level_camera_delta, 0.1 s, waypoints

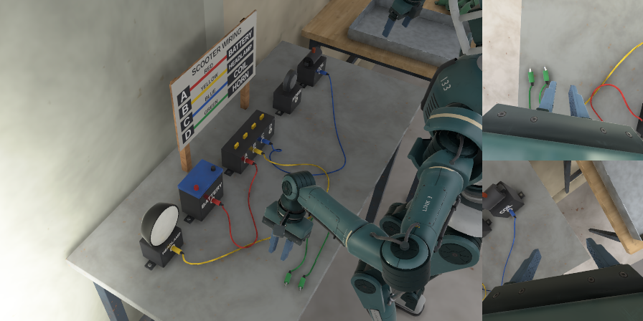R 514 911 1451, -13 98 17, 80 0 60, 88. L 89 1056 672, -18 96 -22, -78 0 62, 25. Base. Camera 1133, 0 73 68, 100 0 0

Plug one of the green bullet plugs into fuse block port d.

R500500500 L508505491499491500500 B500500500
